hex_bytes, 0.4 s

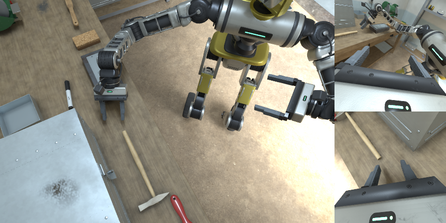R -179 771 348, 1 77 -64, -100 0 -2, 56. L 322 605 361, -83 29 48, 48 -9 87, 110. Camera 821, 2 90 43, 100 -3 0

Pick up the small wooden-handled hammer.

91C7058C09C28015E57DF800800800800800800000
